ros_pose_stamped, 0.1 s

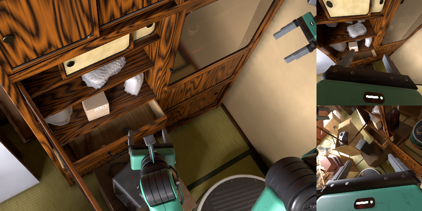R 503 10 638, -3 75 -66, 92 -24 -31, 110. L 337 516 627, 81 -15 -57, -21 -98 -3, 84. Camera 35 669 1581, 36 -20 -91, -30 -95 9
right_pose: {position: {x: 0.5027, y: 0.0102, z: 0.6380}, orientation: {x: -0.758, y: -0.507, z: -0.216, w: 0.349}}
right_gripper: {position: 0.1100}
left_pose: {position: {x: 0.3368, y: 0.5156, z: 0.6266}, orientation: {x: 0.881, y: -0.099, z: 0.461, w: 0.035}}
left_gripper: {position: 0.0842}

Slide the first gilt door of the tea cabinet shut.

right_pose: {position: {x: 0.5030, y: 0.0103, z: 0.6375}, orientation: {x: -0.758, y: -0.507, z: -0.217, w: 0.349}}
left_pose: {position: {x: 0.3559, y: 0.5080, z: 0.6241}, orientation: {x: 0.876, y: -0.090, z: 0.473, w: 0.033}}
left_gripper: {position: 0.0442}
